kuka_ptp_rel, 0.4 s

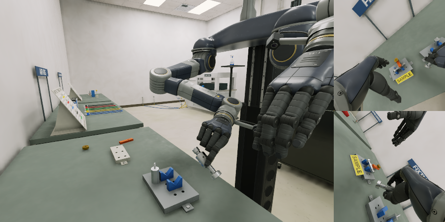R joints -17 72 -114 95 -6 -84 89, 394 202 961, 64 11 -76, 55 64 55, 12, tips 15 28 124, 15 64 125, 6 45 63, -10 43 55, -22 42 51. L joints -93 -54 128 124 62 -102 11, 374 359 1078, 0 0 -100, -100 0 0, 96, tips 15 12 123, 21 -106 124, 4 -106 125, -13 -107 122, -28 -104 102. Torso joints 627. Base. Camera 660 497 1178, -44 -87 -21, -89 46 -2

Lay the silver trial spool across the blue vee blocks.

R: PTP_REL {A1 10.04, A2 -3.64, A3 1.46, A4 5.51, A5 -4.09, A6 -0.01, A7 10.26}
R: GRIP(0.0)
L: PTP_REL {A1 0.07, A2 0.07, A3 -0.04, A4 -0.01, A5 -0.03, A6 0.04, A7 -0.08}
